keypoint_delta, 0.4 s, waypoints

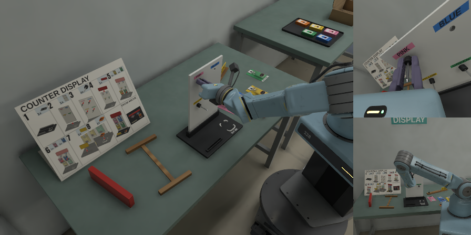R 96 578 764, -64 6 77, 72 39 57, 14. Base. Camera 850, 0 70 71, 100 0 0

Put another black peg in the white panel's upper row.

R507509514494494491470486477 B500500500
